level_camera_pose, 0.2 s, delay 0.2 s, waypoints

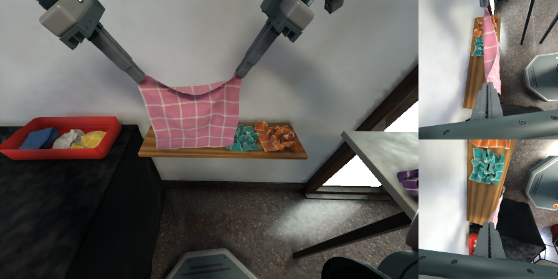R 87 162 413, -45 88 15, 1 18 -98, 2. L -181 164 385, 40 88 24, 18 18 -97, 2. Base. Head -6 46. Camera 523, 0 72 69, 100 0 0
R522541353455588515501518402002 L455541346540588524518518403002 B500500500 E500500

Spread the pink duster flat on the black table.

R522541353456588515502517402000 L454541346540588524518518403004 B504502596
